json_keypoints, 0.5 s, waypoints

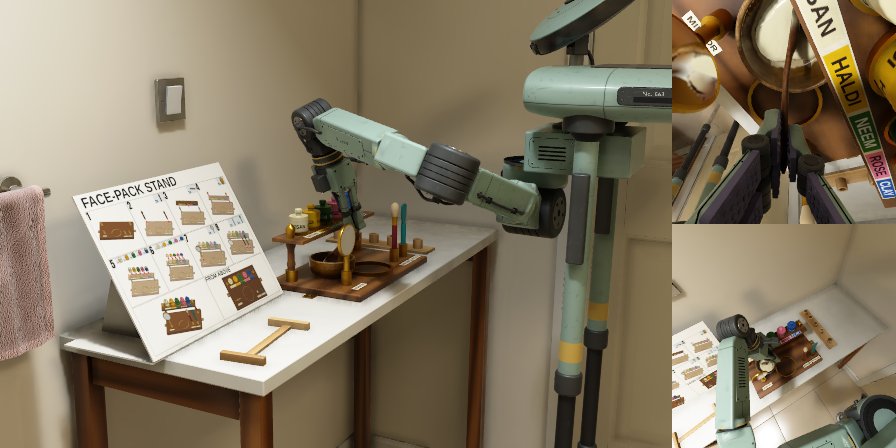R 578 145 924, -23 -29 -93, 86 -51 -5, 4. Base. Camera -208 1742 1324, 45 -87 -22, -89 -46 0
{"arm": {"points": [605.0, 178.9, 1036.0, 567.4, 150.6, 924.9, 587.7, 138.5, 923.6]}, "base": [0.0, 0.0, 0.000]}

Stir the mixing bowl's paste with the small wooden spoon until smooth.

{"arm": {"points": [604.5, 178.1, 1053.5, 563.4, 141.0, 946.6, 580.7, 130.5, 945.5]}, "base": [-0.1, 0.2, 0.000]}
